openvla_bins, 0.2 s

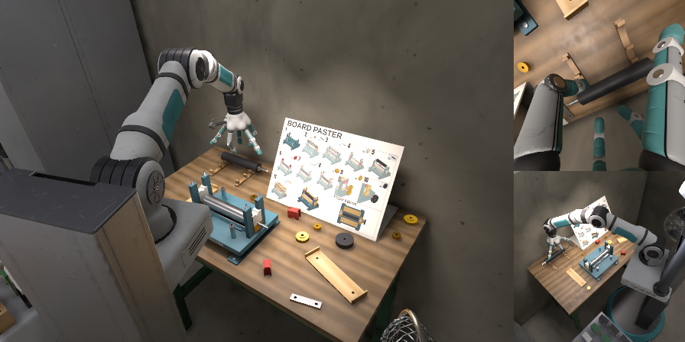R -66 -99 1447, 9 83 55, 51 -52 69, 64, tips 0 -40 147, 111 -36 131, 24 33 147, -23 32 147, -113 -36 129. Base. Camera 841, -9 -83 -56

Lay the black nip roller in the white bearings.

127 134 155 129 142 138 104 128 128 128 128 128 128 128 128 128 128 128 128 128 128 128 128 128 128
